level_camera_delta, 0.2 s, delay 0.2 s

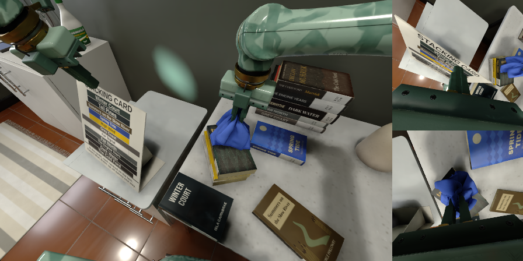R 114 323 299, 0 100 1, 90 0 -43, 9. L -251 231 331, 24 93 26, 96 -19 -20, 0. Base. Head 9 52. Camera 1235, 0 78 62, 100 0 0

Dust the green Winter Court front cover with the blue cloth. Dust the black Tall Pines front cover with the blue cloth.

R500500500500500500496 L500500500 B524503500
